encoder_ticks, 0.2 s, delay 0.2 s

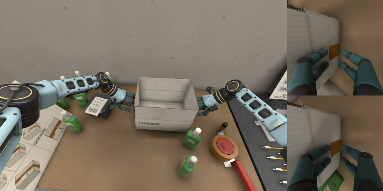R joints 42 47 -46 66 99 -75 96, 532 -265 70, 5 62 -79, -7 -78 -62, 24, tips 18 -18 130, 19 22 131, -19 22 131, -19 -18 130. L joints 80 24 -113 56 -38 52 92, 560 67 70, -5 -62 -79, 6 78 -62, 30, tips 18 22 131, 19 -24 132, -19 -24 132, -19 22 131. Torso joints 810. Base. Head 0 49. Camera 132 0 647, 66 0 -75, 0 -100 0
2526,2585,1520,2803,3173,1194,3138,24,18,-18,130,19,22,131,-19,22,131,-19,-18,130,2959,2320,759,2688,1616,2638,3100,30,18,22,131,19,-24,132,-19,-24,132,-19,22,131,810,0,0,2048,2048,2602

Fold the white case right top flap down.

2534,2616,1538,2781,3191,1155,3103,28,18,-21,131,19,22,132,-19,22,131,-19,-21,131,2994,2369,732,2711,1647,2662,3069,29,18,22,131,19,-23,131,-19,-24,131,-19,22,131,810,0,0,2048,2047,2602
